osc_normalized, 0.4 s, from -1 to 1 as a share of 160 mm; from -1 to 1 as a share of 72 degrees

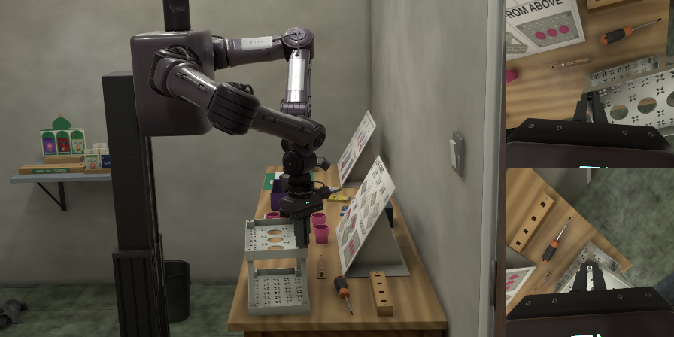R 378 -225 196, 0 1 -100, -68 -73 -1, 9. L 358 10 196, 0 0 -100, -29 -96 0, 10. Base. Camera 419 -1874 787, -9 97 -23, 100 8 -5

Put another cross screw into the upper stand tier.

[0.000, 0.002, 0.000, 0.003, 0.004, -0.693, 1.00, 0.002, -0.001, -0.001, -0.001, -0.001, -0.690, 1.00, 0.000, 0.000, 0.000]
